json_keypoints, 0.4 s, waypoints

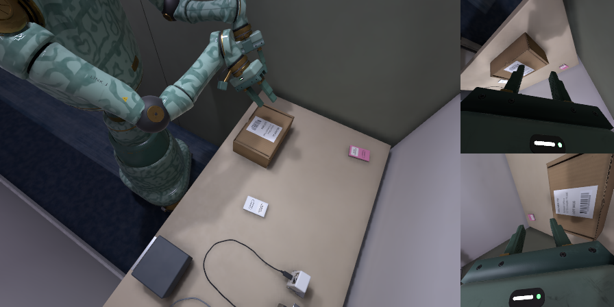R 584 -119 218, 66 -38 -65, -56 32 -76, 50. L 563 48 191, 44 -42 -79, 90 24 36, 50. Base. Camera 479 -626 765, -1 49 -87, 100 3 1
{"right": {"points": [504.5, -73.3, 294.9, 603.4, -130.6, 244.3, 564.1, -108.1, 190.7]}, "left": {"points": [510.4, 98.7, 286.5, 594.3, 56.4, 204.0, 531.0, 39.2, 178.4]}, "base": [0.0, 0.0, 0.000]}

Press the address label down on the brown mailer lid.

{"done": true}
